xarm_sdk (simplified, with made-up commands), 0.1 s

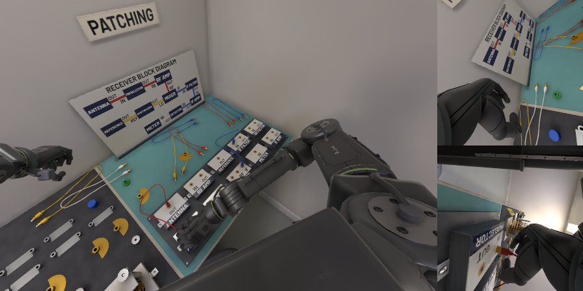R 261 41 906, 46 67 -58, -79 60 7, 13, tips 14 22 91, 14 57 92, 5 37 65, -8 34 55, -18 33 50. L 499 293 1054, 5 17 -98, -97 26 0, 12, tips 14 -22 90, 14 -57 91, 5 -37 63, -8 -33 56, -18 -32 50. Base. Head -22 51. Camera 124 -26 1452, 58 -23 -78, -37 -93 0
right.set_servo_cartesian([261.2, 41.1, 906.4, 173.0, 54.3, -132.9])
right.set_gripper_position(135)
right.move_thumb(14.4, 21.6, 90.7)
right.move_index(14.4, 56.8, 91.6)
right.move_middle(5.3, 37.1, 64.5)
right.move_ring(-8.4, 33.7, 55.4)
right.move_little(-17.8, 33.3, 49.9)
left.set_servo_cartesian([499.3, 292.5, 1053.7, 180.0, 10.0, -105.1])
left.set_gripper_position(129)
left.move_thumb(14.5, -21.9, 90.4)
left.move_index(14.3, -57.0, 91.3)
left.move_middle(4.7, -36.5, 62.6)
left.move_ring(-8.4, -33.4, 55.7)
left.move_little(-17.7, -32.5, 50.0)
base.move(0.0, 0.0, 0.0)
head.move(-21.6, 51.1)

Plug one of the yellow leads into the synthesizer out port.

right.set_servo_cartesian([272.6, 27.4, 941.2, 173.6, 50.2, -138.5])
right.set_gripper_position(136)
right.move_thumb(14.4, 21.0, 91.1)
right.move_index(14.2, 57.5, 91.9)
right.move_middle(5.3, 36.9, 63.1)
right.move_little(-17.9, 33.3, 49.7)
left.set_servo_cartesian([498.9, 291.9, 1054.0, 180.0, 10.0, -105.1])
left.set_gripper_position(130)
left.move_thumb(14.4, -21.2, 90.0)
left.move_index(14.2, -56.9, 91.3)
left.move_middle(4.7, -36.6, 63.2)
left.move_ring(-8.4, -33.5, 55.0)
left.move_little(-17.4, -32.4, 50.0)
base.move(0.0, -0.1, 0.0)
